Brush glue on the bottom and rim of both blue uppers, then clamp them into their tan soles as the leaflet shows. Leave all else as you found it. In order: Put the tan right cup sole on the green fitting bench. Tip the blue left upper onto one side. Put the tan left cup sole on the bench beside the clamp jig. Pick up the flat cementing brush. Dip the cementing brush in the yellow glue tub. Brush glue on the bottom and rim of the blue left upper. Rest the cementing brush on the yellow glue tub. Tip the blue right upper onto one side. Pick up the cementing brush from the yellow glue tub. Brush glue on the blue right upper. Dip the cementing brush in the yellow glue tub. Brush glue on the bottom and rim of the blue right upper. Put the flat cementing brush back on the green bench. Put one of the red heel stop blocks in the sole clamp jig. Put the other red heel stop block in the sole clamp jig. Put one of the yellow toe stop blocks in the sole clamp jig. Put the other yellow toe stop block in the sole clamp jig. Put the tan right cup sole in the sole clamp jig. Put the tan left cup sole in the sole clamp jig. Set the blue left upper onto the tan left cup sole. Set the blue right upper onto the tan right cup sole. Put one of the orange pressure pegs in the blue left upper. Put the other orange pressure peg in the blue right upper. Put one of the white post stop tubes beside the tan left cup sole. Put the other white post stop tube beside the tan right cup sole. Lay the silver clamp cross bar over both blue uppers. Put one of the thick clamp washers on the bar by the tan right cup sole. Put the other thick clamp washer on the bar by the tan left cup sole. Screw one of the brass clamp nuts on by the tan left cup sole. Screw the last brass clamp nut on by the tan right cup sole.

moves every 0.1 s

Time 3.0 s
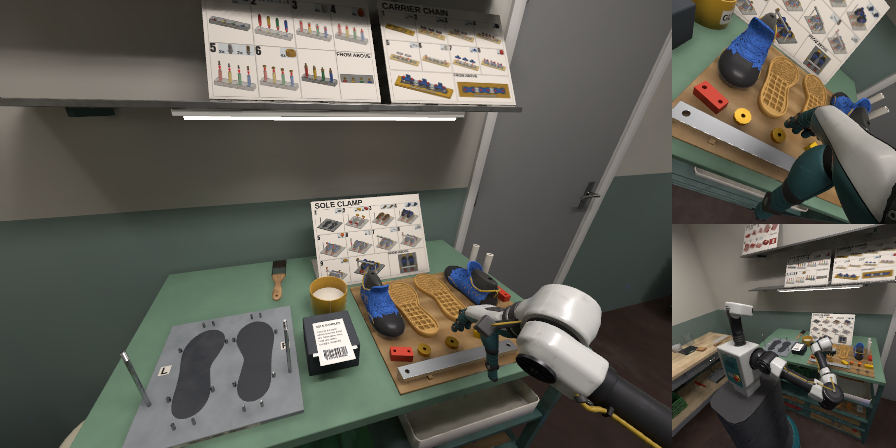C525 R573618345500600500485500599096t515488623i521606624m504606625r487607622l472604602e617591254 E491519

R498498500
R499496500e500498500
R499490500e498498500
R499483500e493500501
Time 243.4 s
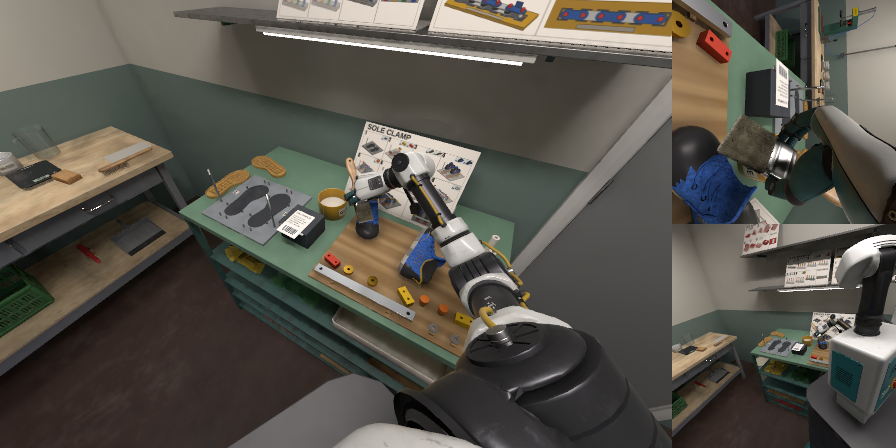C546 R518632406482581556404499471045t515516624i524576625m507577625r490543556l478542551e567606313 E470545

R505500494
hold
hold
hold
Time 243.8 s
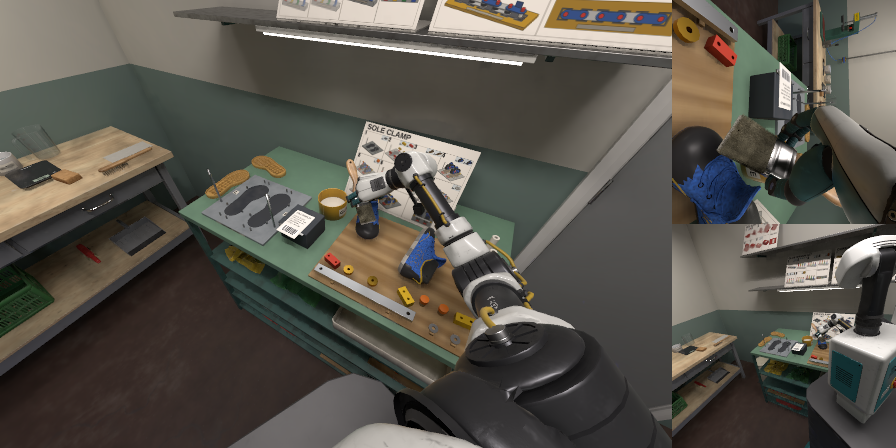C546 R519633406482581556405499470045t515516624i524576625m507577625r490543556l478542551e568605313 E470545

B498499500
B490495499
R500498498t503531492 B481489498
B473484498
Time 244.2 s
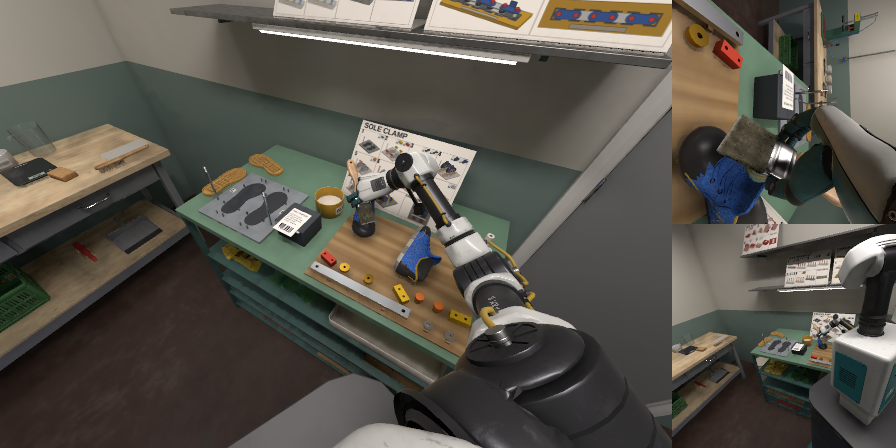C546 R520633405482581556405499470045t515516624i524576625m507577625r490543556l478542551e569605312 E470545

B467482497
B465481497
B468482497
B475486497
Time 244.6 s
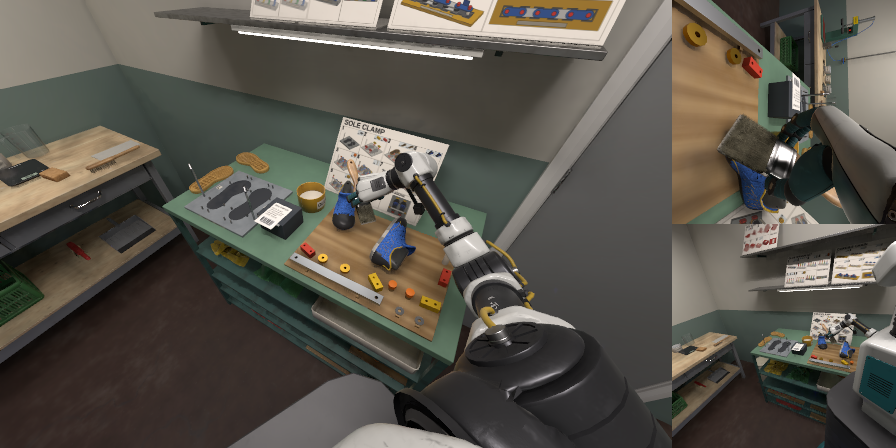C546 R518632406481581556405499470045t516516624i524576625m507577625r490543556l478542551e565605315 E470545

B484491498
hold
hold
hold
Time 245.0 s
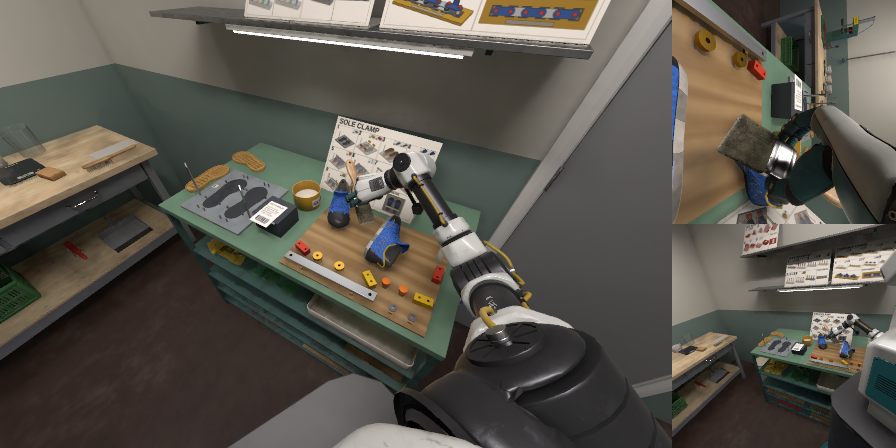C546 R518633406482581556405499470045t516516624i524576625m507577625r490543556l478542551e567605313 E470545

hold
hold
hold
hold
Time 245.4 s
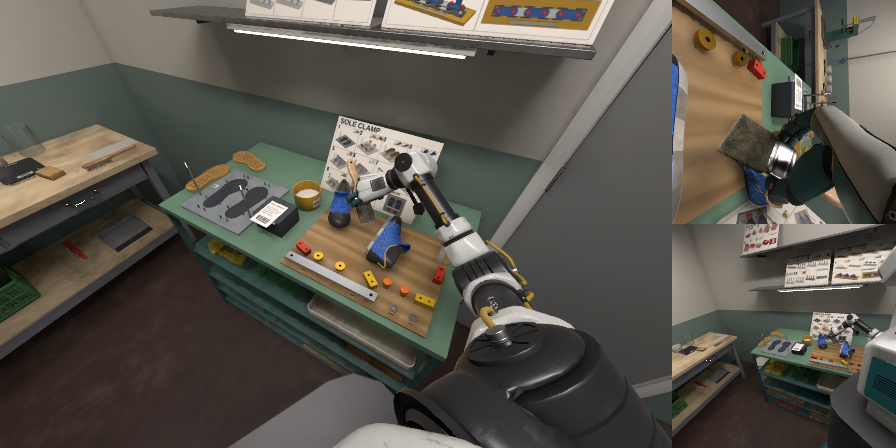C546 R519633406482581556405499470045t516516624i524576625m507577625r490543556l478542551e568605313 E470545

hold
hold
hold
R499499499
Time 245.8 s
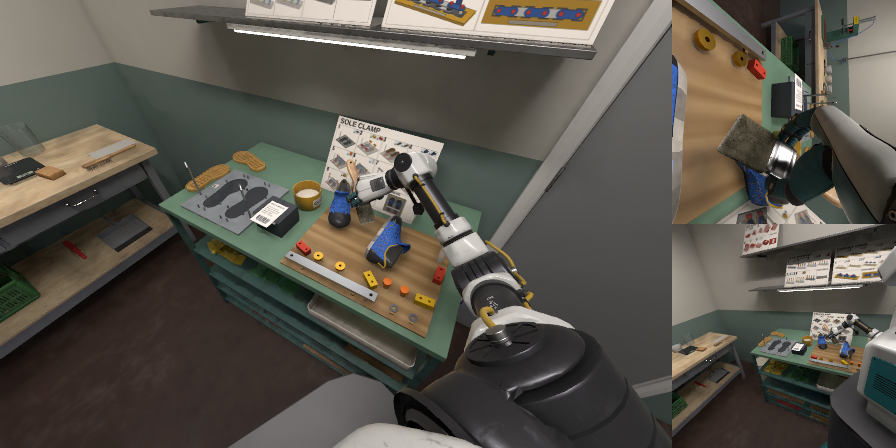C546 R519633406482581556405499470045t516516624i524576625m507577625r490543556l478542551e568605313 E470545

R500508499
R500515499
R499512498
hold
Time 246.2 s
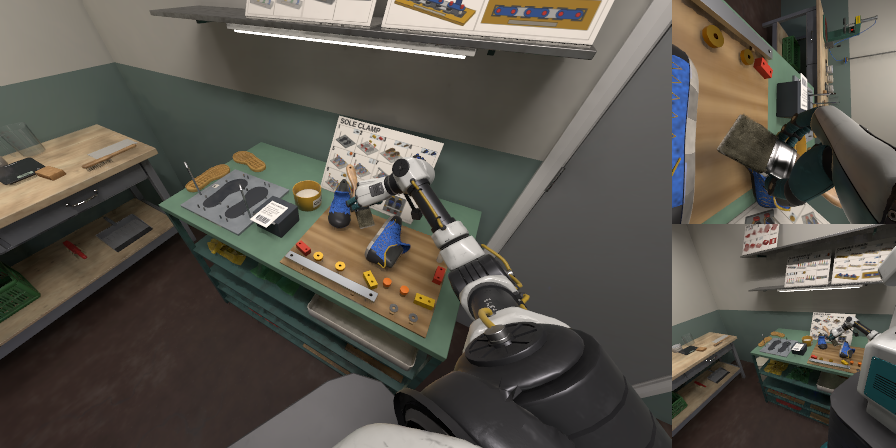C546 R519638406482581556405499470045t516516624i524576625m507577625r490543556l478542551e567607312 E470545

hold
hold
R500498499
R501498498
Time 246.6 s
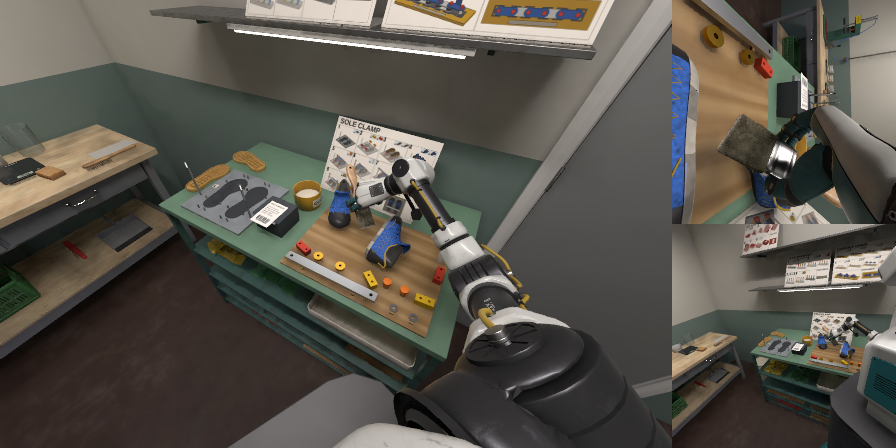C546 R519638406482581556405499470045t516516624i524576625m507577625r490543556l478542551e567607312 E470545

R505499495501499500500
R509499491
R512500489
R513500488501500500500
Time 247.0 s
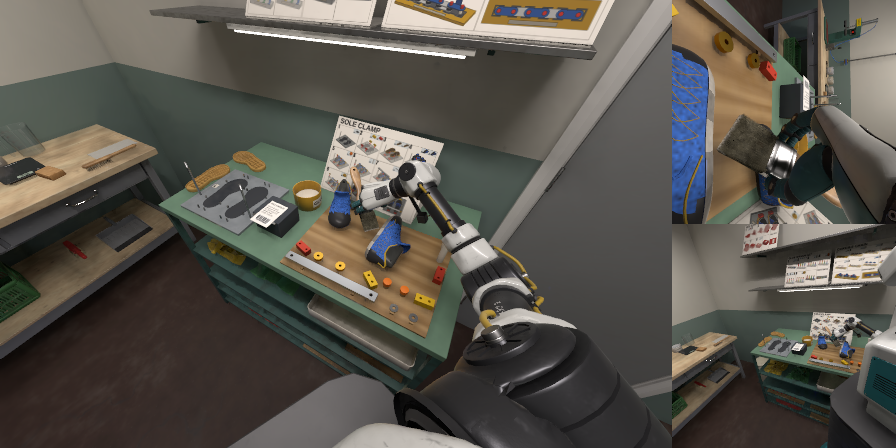C546 R523639403481581556405499469045t516516624i524576625m507577625r490543556l478542551e572606310 E470545

R513500489
R512500489501500500500
R505500487
R497500485
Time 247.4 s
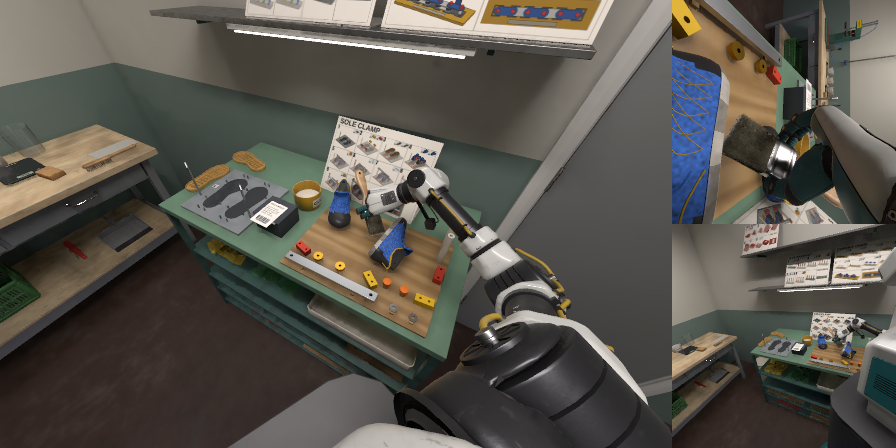C546 R526639398481580557405500469045t516516624i524576625m506577625r490543556l478542551e581602306 E470545

R488500488
R482503492
R477510492
R477515490
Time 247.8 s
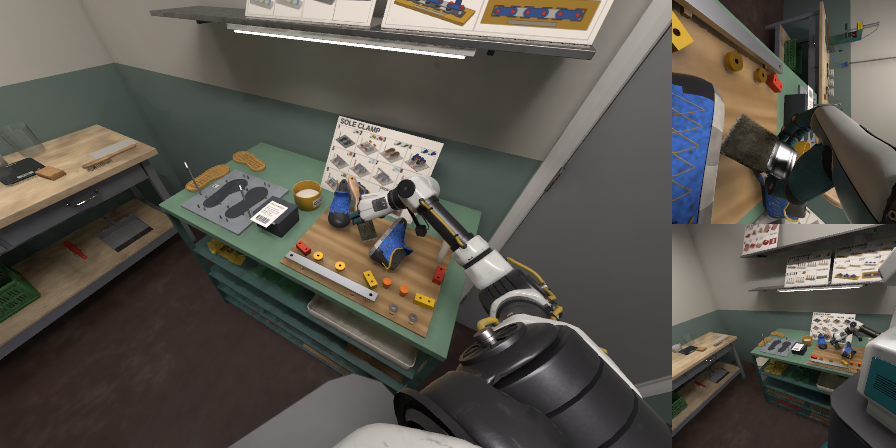C546 R519643395481580557405500469045t516516624i524576625m507577625r490543556l478542551e579607303 E470545

R479518487
R482517486
R494510487
R505503488
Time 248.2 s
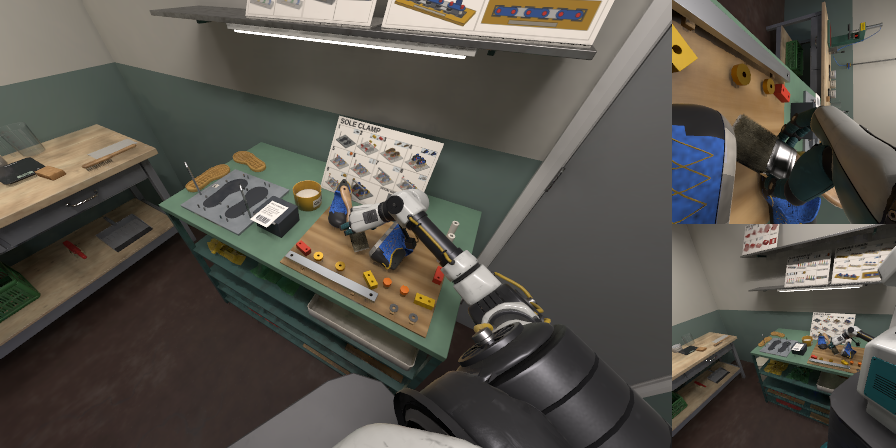C546 R515649390482580557405500470045t516516624i524576625m507577625r490543556l478542551e575613299 E470545

R508499488
R504497487
R498496486
R494494485
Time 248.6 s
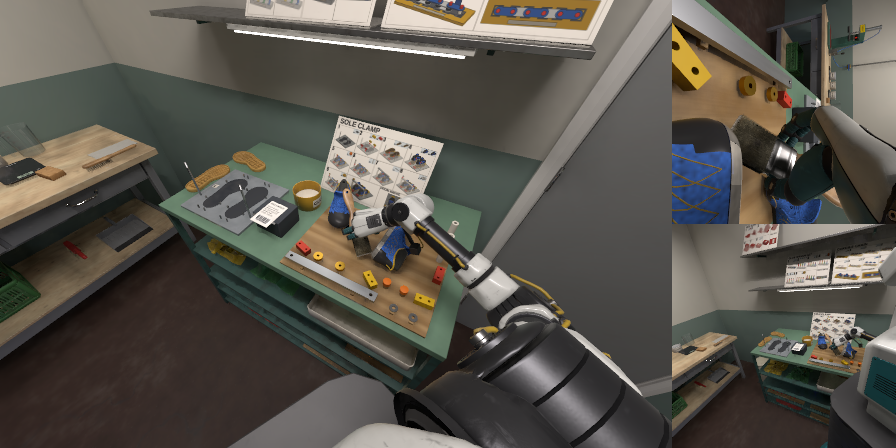C546 R515648385481580557405500470045t516516624i524576625m506577625r490543556l478542551e581610296 E470545

R494491486
R496488487
R499486489
R500485492
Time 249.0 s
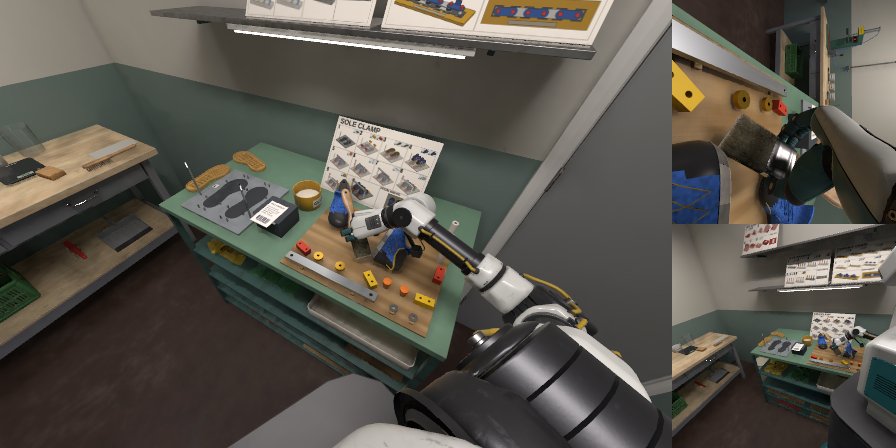C546 R515644380482580557405500470045t516516624i524576625m507577625r490543556l478542551e586607295 E470545

R503484496
R506485500
R508486504
R509488507
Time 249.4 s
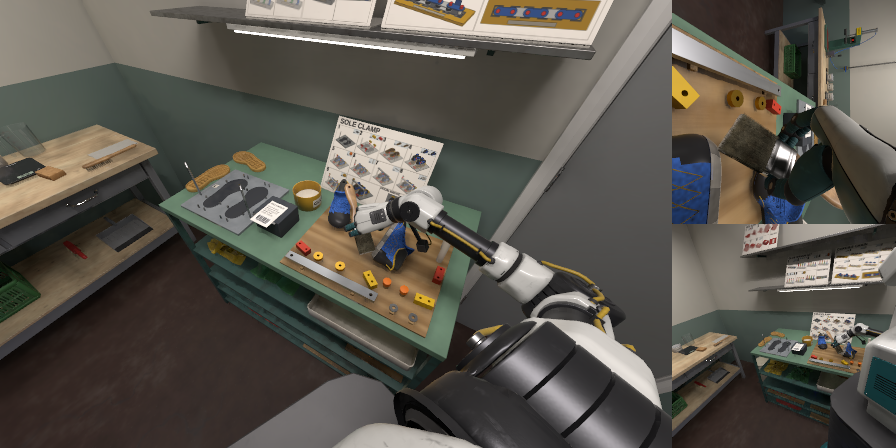C546 R517638381481580557405500469045t516516624i524576625m506577625r490543556l478542551e592599296 E470545

R510492511
R511495514
R512498517
R514499519
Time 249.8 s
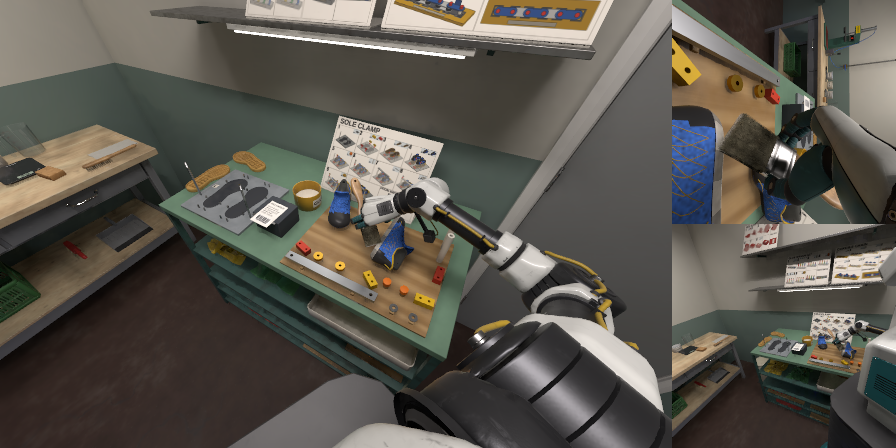C546 R522637387481580557405500469045t516516624i524576625m507577625r490543556l478542551e592596299 E470545

R514499521
R515498521
R515497521
R516497521501500499500
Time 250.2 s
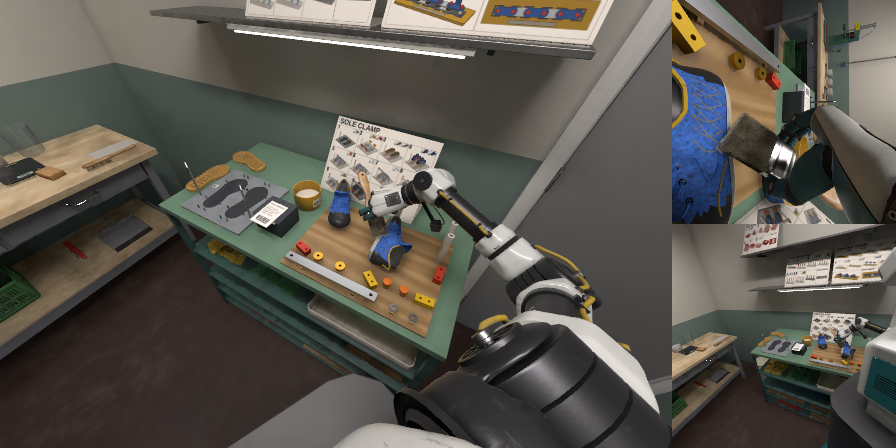C546 R529637396481580557405500469045t516516624i524576625m506577625r490543556l478542551e587597303 E470545

R516496520
R515496519
R515496520500500500500
R515497520
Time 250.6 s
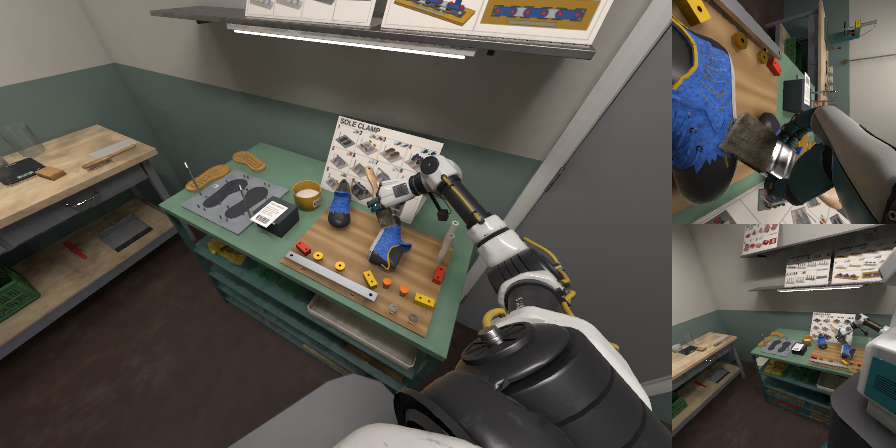C546 R536636405481580557405500469045t516516624i524576625m507577625r490543556l478542551e581598309 E470545

R514498518
R511499515
R501500512
R490502507
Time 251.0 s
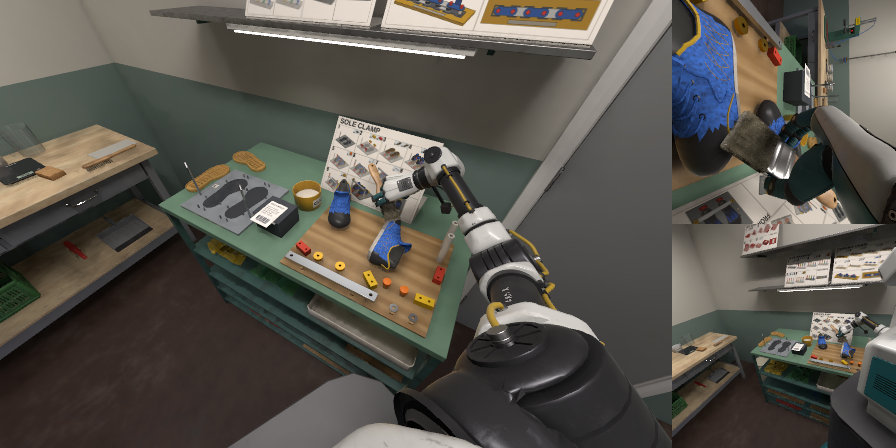C546 R539636411481580557405500469045t516516624i524576625m507577625r490543556l478542551e574598314 E470545

R478507491
R469513473
R464517461i499485497m499483494
R463517458
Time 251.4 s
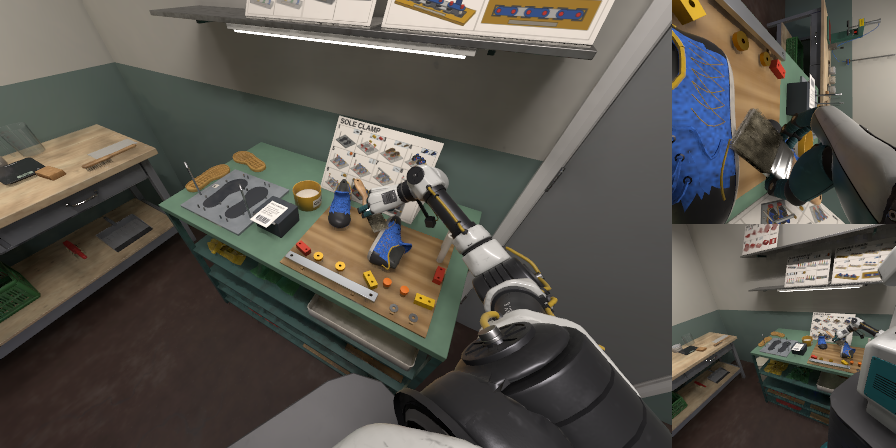C546 R526642401482580557405501469045t515516624i524576625m506577625r490543556l478542551e577604308 E470545

R464516461
R467515464
R480511472
R495506480
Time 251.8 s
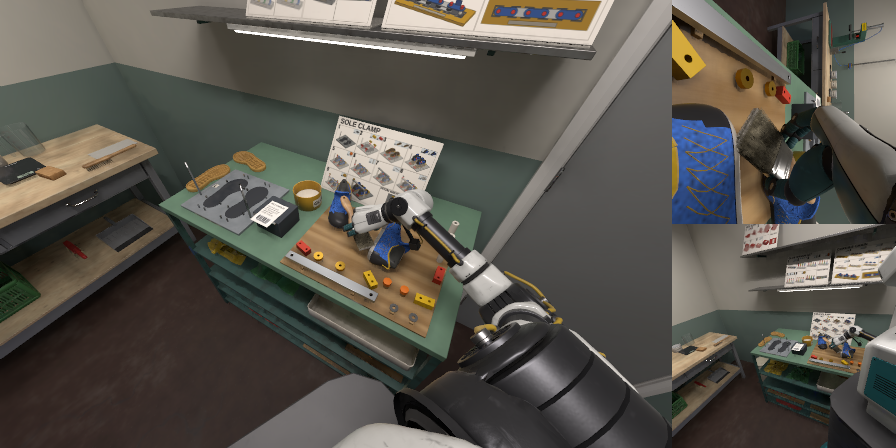C546 R516648388482580557405501470045t515516624i524576625m506577625r490543556l478542551e579611299 E470545

R506502491
R511500500
R514497510m499487496
R515495516
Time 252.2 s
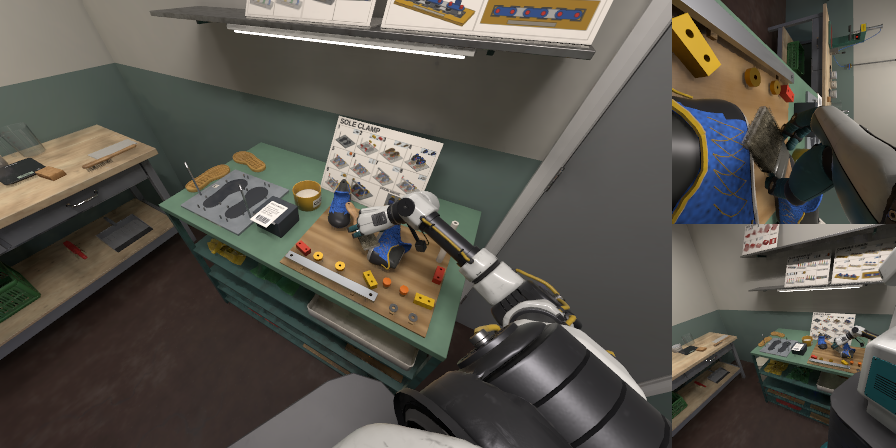C546 R521648389482580557405500469043t515517624i524576625m505574625r490543556l478542551e583607298 E470545

R515494519
R515494520
R516496520
R516499520
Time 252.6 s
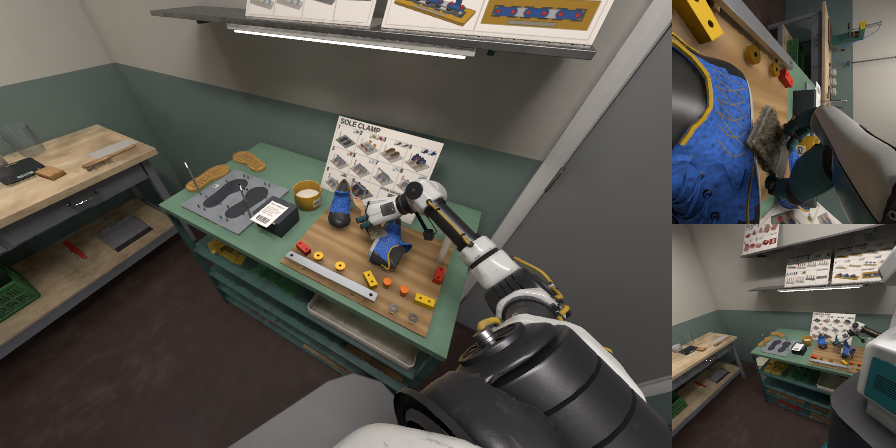C546 R528647398481580557405500469043t515518624i524577625m505575625r490543556l478542551e581605303 E470545

R515503521
R514506521
R512508520
R512506520t504528492i497475495m501494499
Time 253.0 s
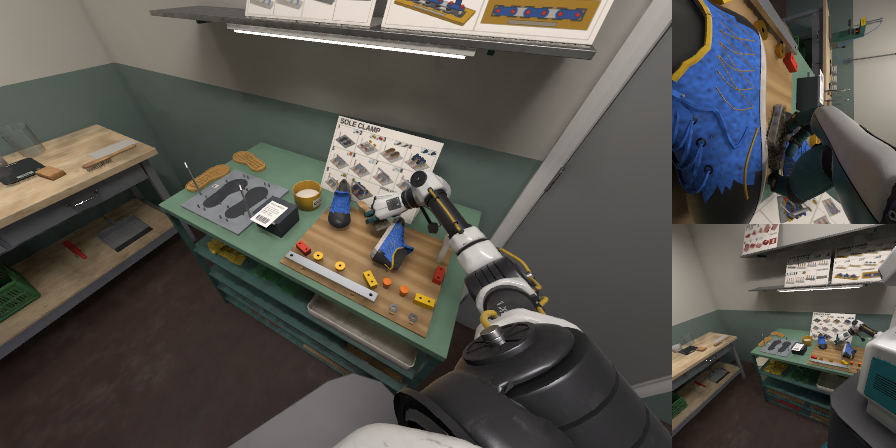C546 R534650407481580557405500469034t514522624i526581626m505562621r490543556l478542551e573605309 E470545

R512503518i496472495m501499501
R512500516
R512497512
R514495509t506527492
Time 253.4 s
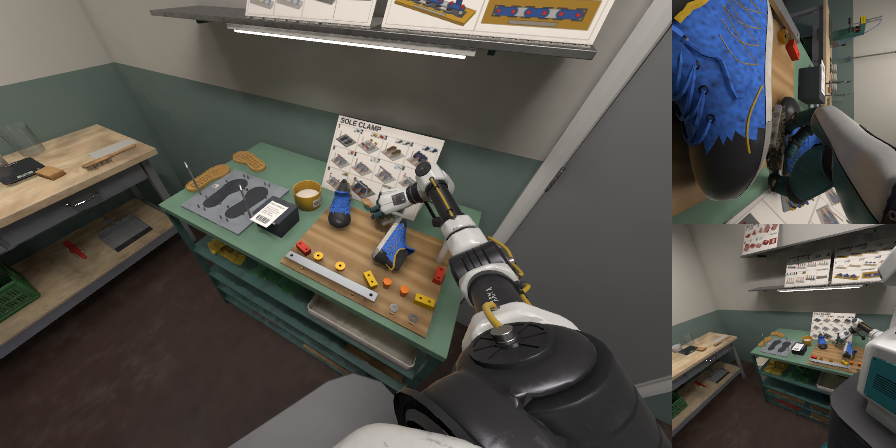C546 R539651413481580557405500469034t513522624i526580626m505561621r490543556l478542551e567602317 E470545

R513492506
R513490504
R512488503t508527492i495473494
R511488502
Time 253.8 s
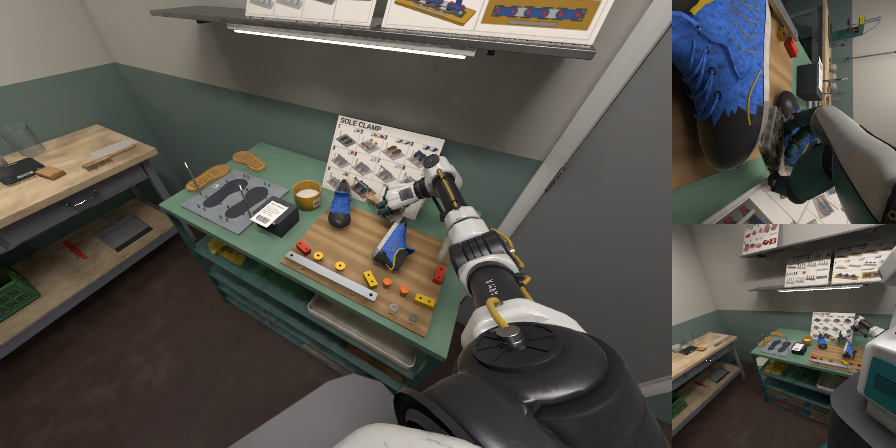C546 R544648415481580557405500468034t514521624i527580626m506561621r490543556l478542551e566598320 E470545

R506491501
R502495499
hold
R500498499t508528492m500501502
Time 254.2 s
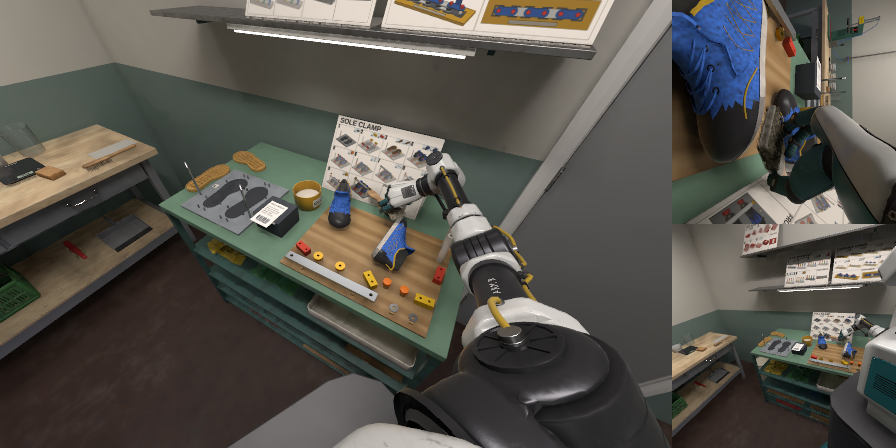C546 R545646416481580557405500468034t514521624i527580626m506561621r490543556l478542551e566596320 E470545

hold
hold
R503492498
R505486498
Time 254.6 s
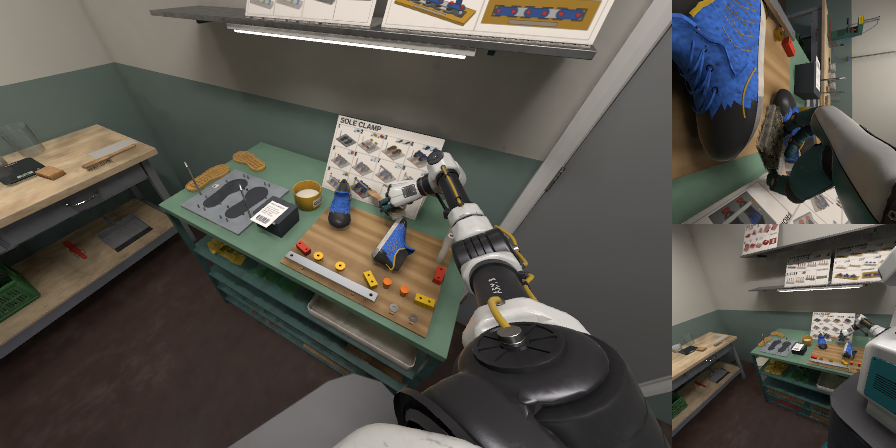C546 R546645416481580557405500469034t515522624i527580626m505561622r490543556l478542551e567596320 E470545

R505483496
R501483494t508528491m501502501
R498483491
R495485490
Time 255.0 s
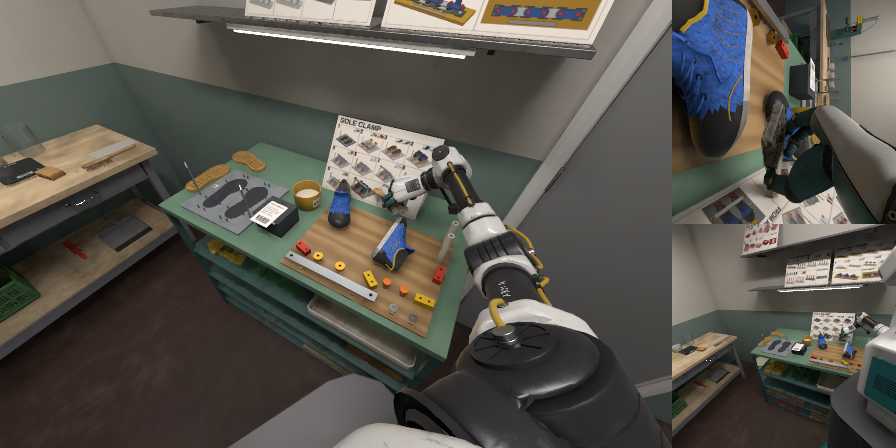C546 R546639413482580557405500469035t519521624i525580626m506562623r490543556l478542551e572596317 E470545

R492488488t504527492i496473494m500496498
R490490488
R487492487
R484492490t502527492i498474494m499500500
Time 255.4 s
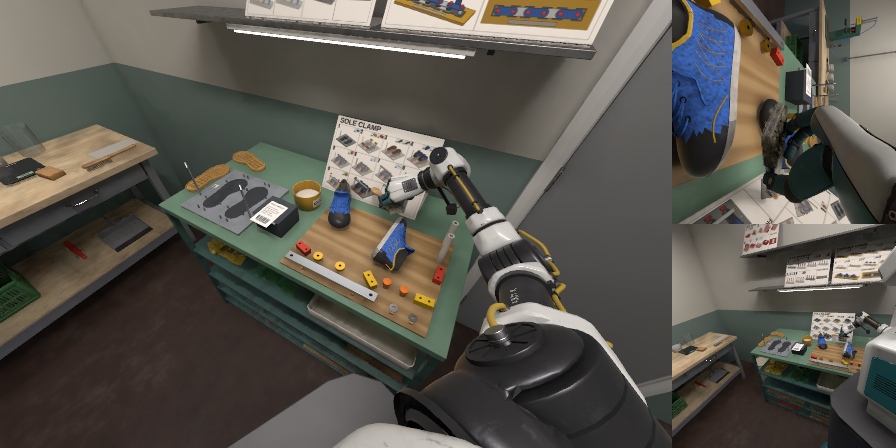C546 R542636409482580557405500469034t520521624i524580626m506558621r490543556l478542551e578596313 E470545

R482489499
R483486507
R489489507
hold
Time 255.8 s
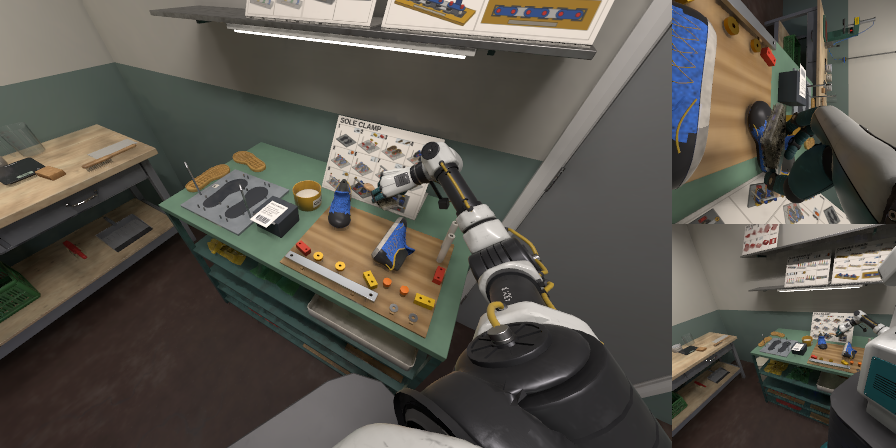C546 R537632411482580557405500469034t518521624i525581626m505559621r490543556l478542551e574597315 E470545

R499498499t502526492m501500500
hold
hold
R497498499498505502500
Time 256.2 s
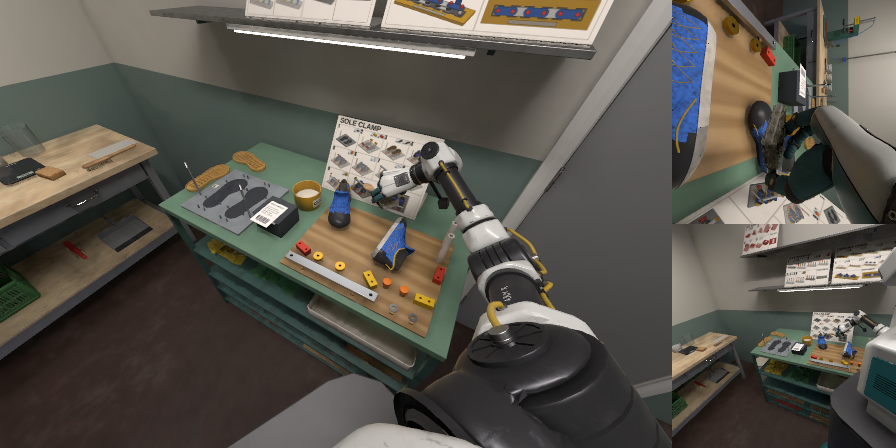C546 R537632411482580557405500470034t517521624i525580626m506559621r490543556l478542551e574597315 E470545

R494498500496511504500
R490499500493517505500
R487499500491522507500
R482499500489528511500
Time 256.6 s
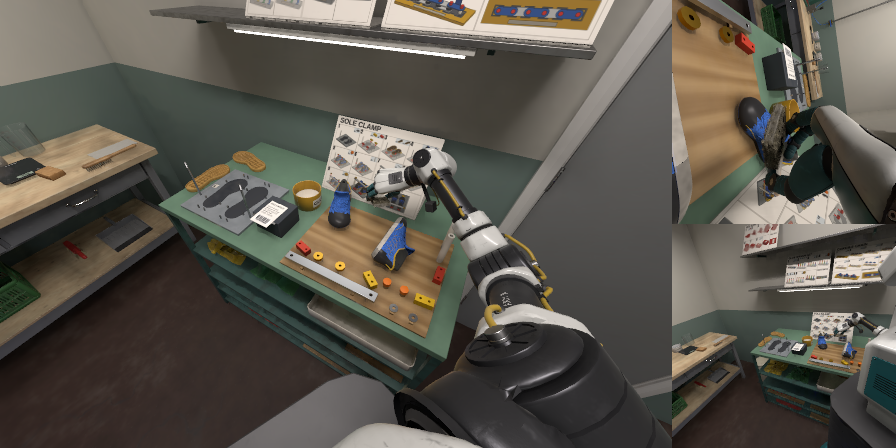C546 R533633412489585552401489497034t517521624i525580626m506559621r490543556l478542551e574600313 E470545

R479500500488532514500
R477500499488533516500
R477500499488533517500
R478501499488534519500
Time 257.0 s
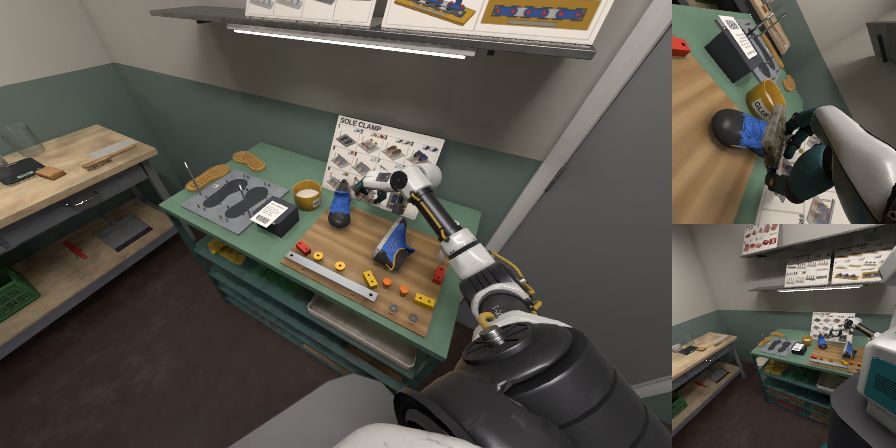C546 R524634412491591540416471546034t517521624i525580626m506559621r490543556l478542551e571608308 E470545

R479502500489534519500
R480502499490535518500
R480502499491535518500
R481502498492535517500
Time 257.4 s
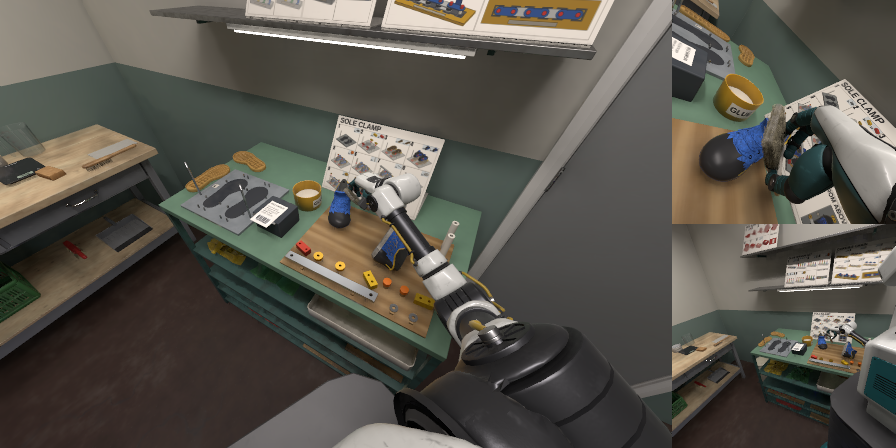C546 R516636412484593533458464583034t517521624i525580626m506559621r490543556l478542551e561618303 E470545

R482502498492536516500
R483501497492536516500
R484501496492536516500
R484501495492536516500
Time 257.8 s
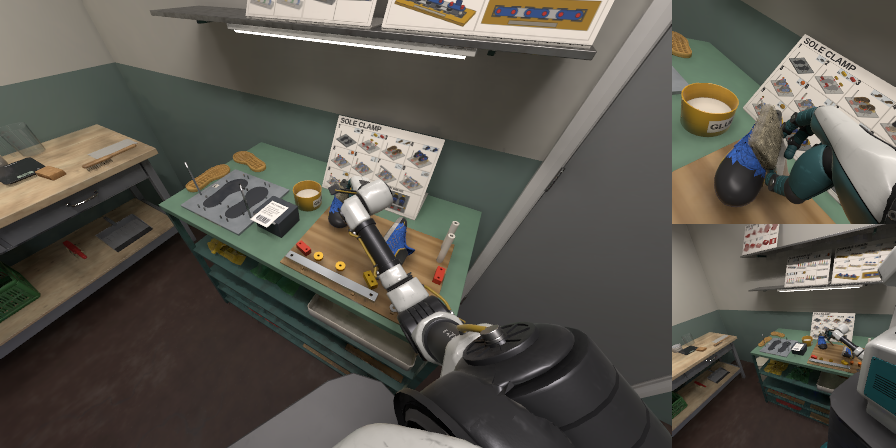C546 R509636411478592532513470595034t517521624i526580626m506559620r490543556l478542551e543625300 E470545

R484502494492536516500t503527492i496474494m500501501
R483502494491536516500
R482503494491536517500t503528492m500502503
R481503494491536517500
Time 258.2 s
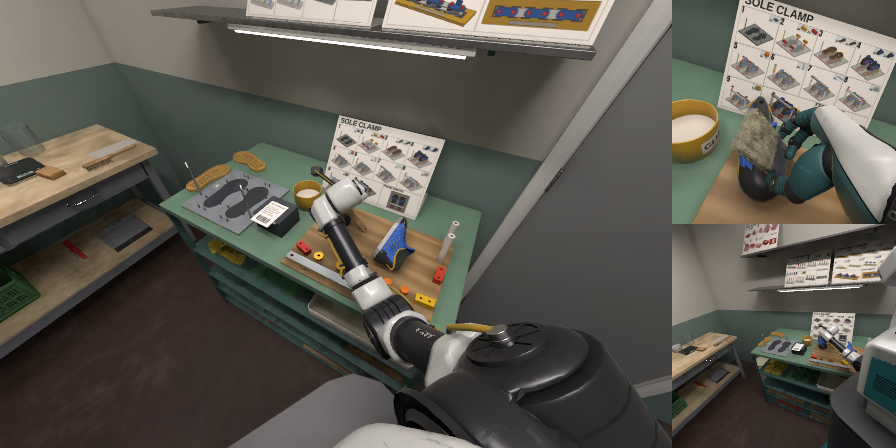C546 R502637409474590535563489577033t515520624i526579626m506558619r490543556l478542551e525625301 E470545

R480504494492536518500
R479503494492536518500
R479503494492536517500i495475494m501504505
R480502495493536517500
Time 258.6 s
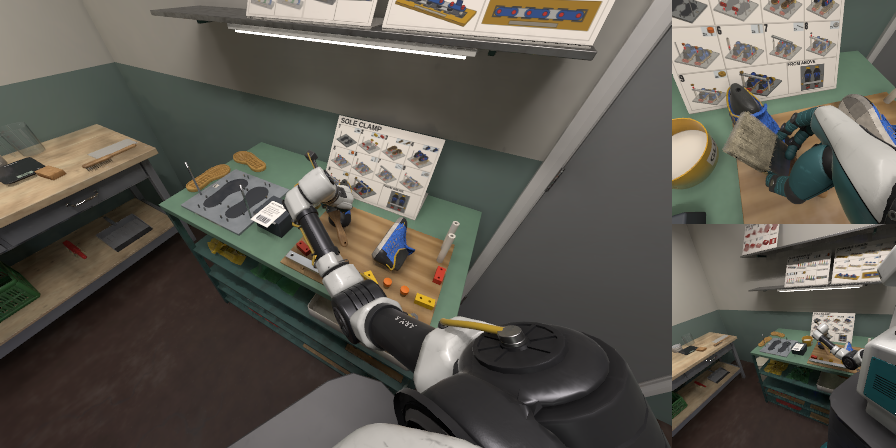C546 R494638408471587539592515536033t516520625i525579626m506558618r490543556l478542551e510618305 E470545

R481502495494535515500
R484501494496531512500
R487499494497527510500m500507505
R490499495498520507500
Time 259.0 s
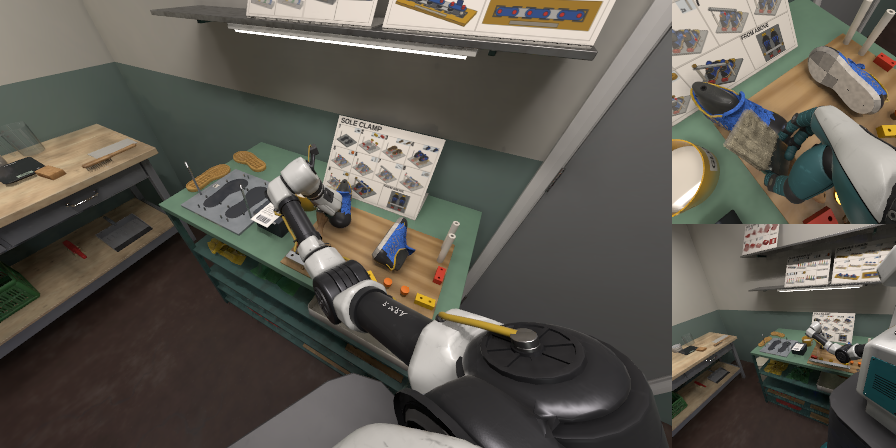C546 R488639406475585546595531493033t518520625i524579626m506557619r490543556l478542551e501609311 E470545

R493498497498514505500
R497499498499507502500
R499498498
Rt501529491m501507505
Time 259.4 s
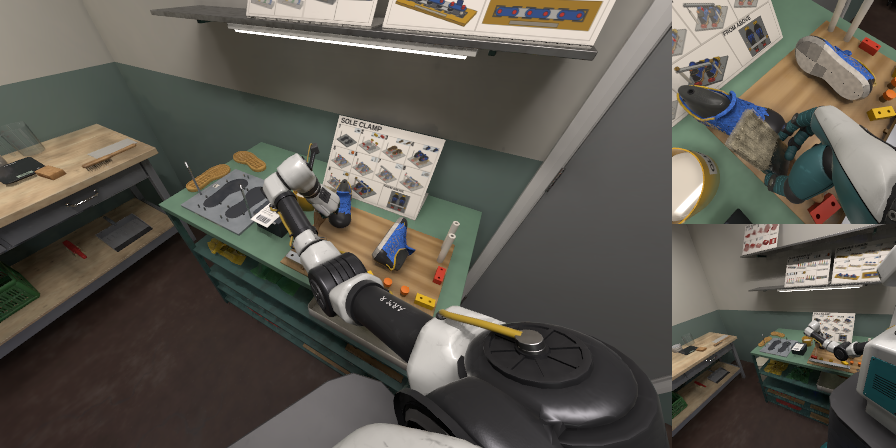C546 R487639406477585547593534484033t517520625i524579626m506557619r490543556l478542551e499605313 E470545

hold
hold
R501497501501495499500
R502496504502489497500
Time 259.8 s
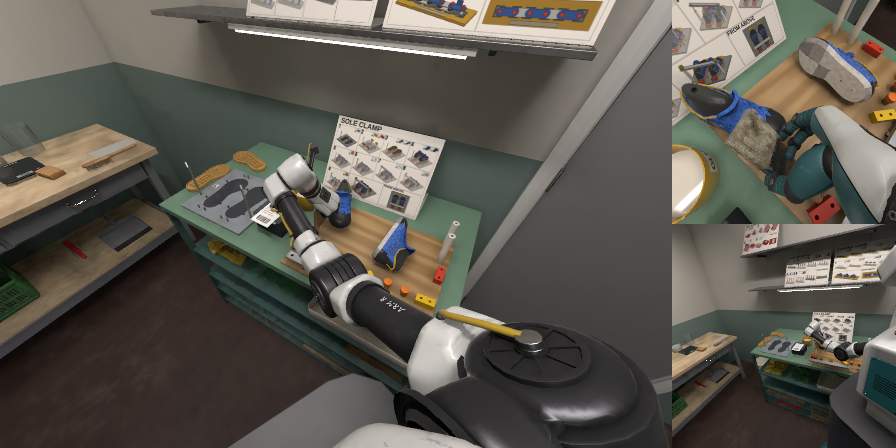C546 R487639406475585546594533489033t517520624i524580626m506557619r490543556l478542551e499606312 E470545

R505494506502482495500t500529492m501508506
R506493507503476493500
R508493506503470490500
R509495504503466487500
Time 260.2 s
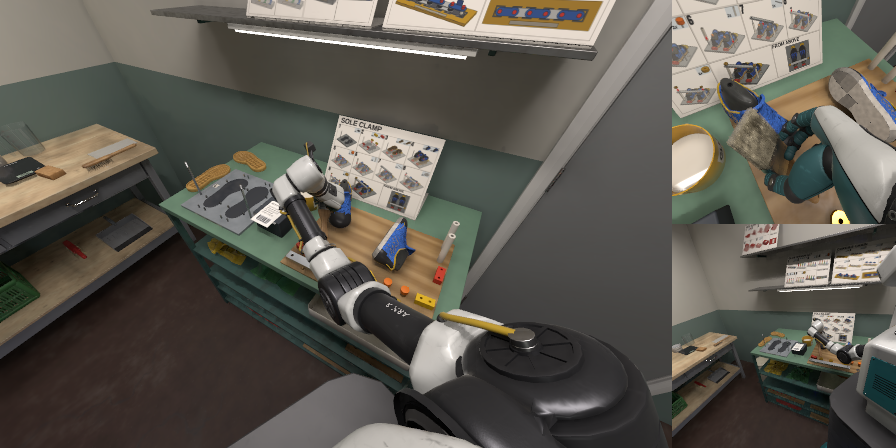C546 R489637409469587537594522525033t517520625i524580626m506557619r490543556l478542551e504610311 E470545

R510498501503464486500
R511501498502463486500
R511505494502463485500t499529491m501509505
R511507491503464485500
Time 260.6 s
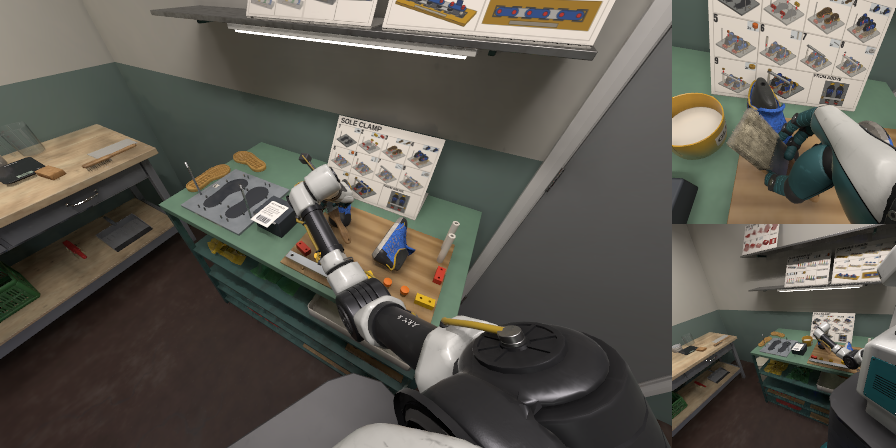C546 R494639408472593524571503570033t517520625i524580626m506557619r490543556l478542551e512618306 E470545

R511509488503463485500
R513509487504463486500
R513510486505463487500
R513510486505463487500
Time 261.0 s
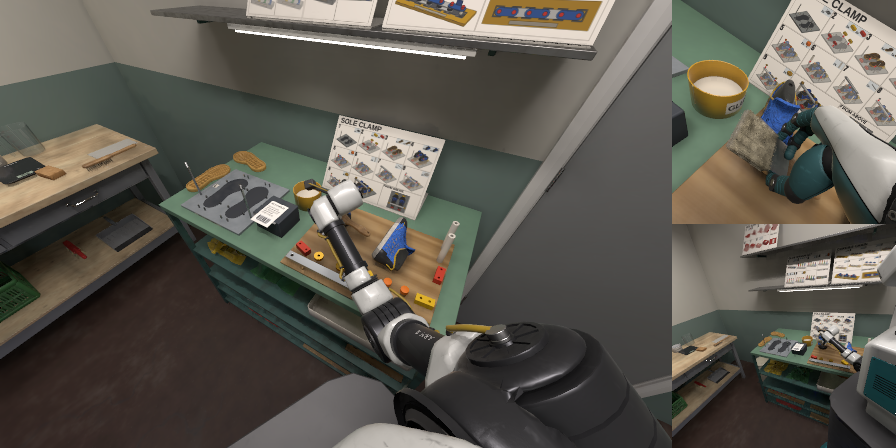C546 R500644403481597516525489596028t515524624i523575626m506560621r490543556l478542551e525626300 E470545

R512509486506463487500
R512507487506463487500t502517494i500490498m499490497
R512507487506463487500t502508498i501496500m499487495
R496496502499509503500t499486507i502506504m500498501r500497510l501497508
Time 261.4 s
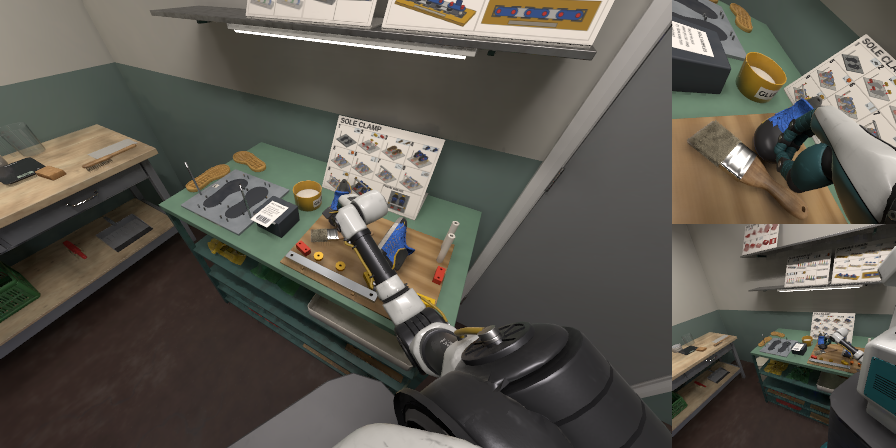C546 R505647398491598517475482595000t516548618i523557622m506556621r490543556l478542551e541628295 E470545

Rt499487507i501504503m500502504
Rt499491506i501502503m500502504
R499499499t499500502i500497501m500498501
Rt500504500i500495500m500495500
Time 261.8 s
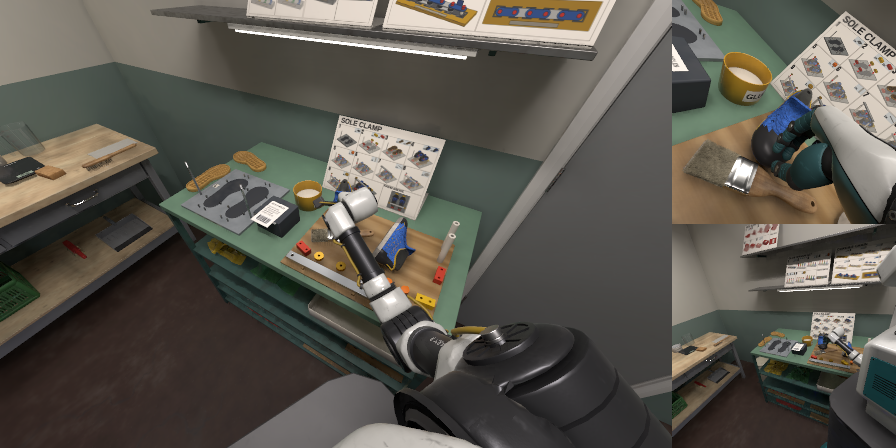C546 R502646400487598516498484599006t515537625i524559626m506558625r490540566l479539559e535628296 E470545

Rt500506500i500493500m500495500
R502498499499500500500t500491500i500507500m500508500
R509497499497499498500t500479500i500515500m500520500
R519497499494499495500
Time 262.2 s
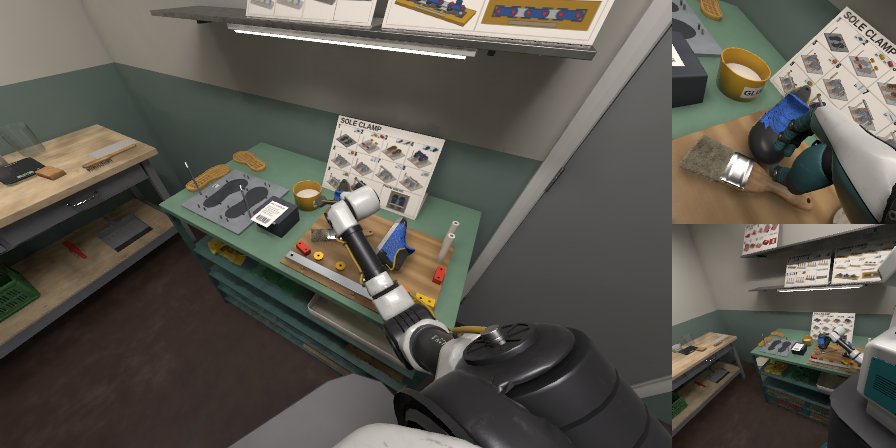C546 R505646400488598513497487599025t515527625i524566626m506568625r490540566l479539559e536628297 E470545

R528496499492498493500i500512500m500511500
R531496499491497492500
R526496499493497493500
R518497499495498495500
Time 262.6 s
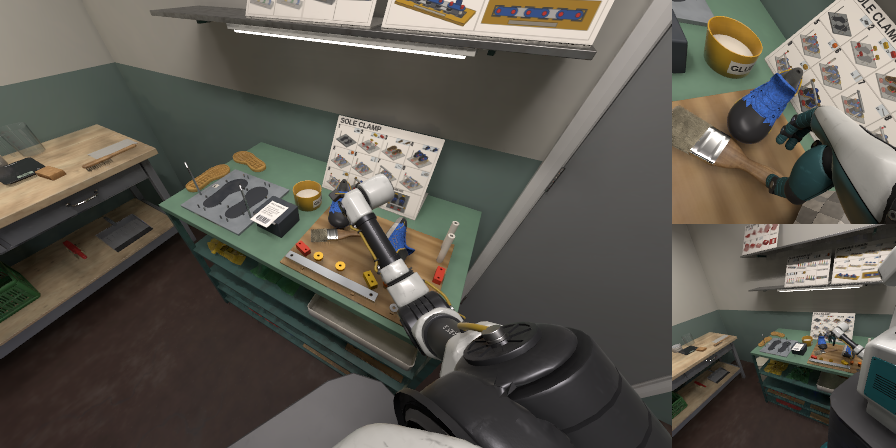C546 R517645400498600502493498600041t515519624i524574626m506575625r490540566l479539559e543624302 E470545

R509498499
R503498499499500499500
hold
hold
